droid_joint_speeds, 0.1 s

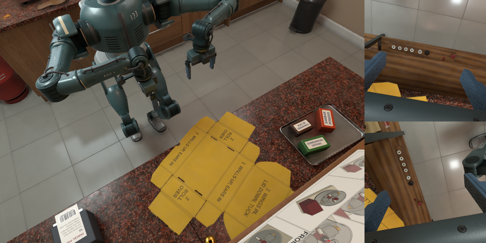R joints 97 22 -85 102 96 -96 -9, 416 -34 136, 4 0 -100, -100 0 -4, 110. L joints 98 57 -85 117 99 -98 61, 394 229 138, 0 0 -100, 0 100 0, 110. Torso joints 258. Base. Camera 1010 -175 849, -50 23 -84, 49 87 -5

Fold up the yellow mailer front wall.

[0.01, -0.03, 0.00, -0.02, 0.00, -0.01, 0.01, 0.00, -0.01, 0.03, 0.00, 0.01, 0.00, 0.01, -0.02, 0.00, 0.000, 0.106, -0.102, 0.20]
